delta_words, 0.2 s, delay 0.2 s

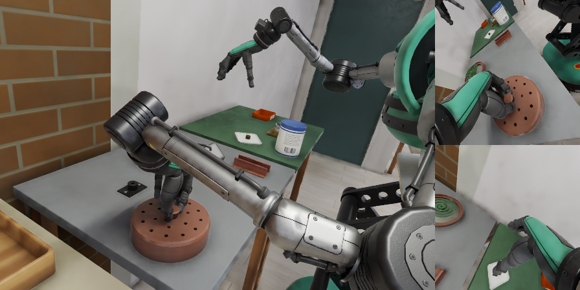R 80 140 919, 0 100 -1, -86 0 51, 96, tips 15 -12 123, 21 106 124, 4 106 125, -13 107 122, -28 104 102. L -35 316 428, 0 100 0, -34 0 -94, 17, tips 15 -29 124, 21 -62 126, 4 -62 125, -13 -56 122, -28 -59 110. Camera 372, 6 38 92, 99 -15 0

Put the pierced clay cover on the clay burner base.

R right 0 L up 8 close 15t503475491i499516494m500508497r500500500l500501500
